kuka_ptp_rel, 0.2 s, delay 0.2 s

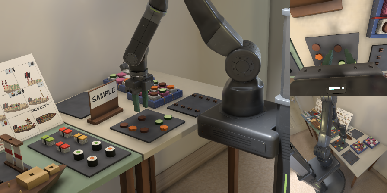R joints -30 42 109 -1 29 31, 426 134 60, 0 0 -100, 0 -100 0, 38. Torso joints 491. Base. Camera -763 1358 800, 64 -67 -38, -74 -67 -6

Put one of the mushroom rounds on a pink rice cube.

PTP_REL {A1 -0.07, A2 -0.05, A3 0.03, A4 0.00, A5 0.01, A6 0.06}
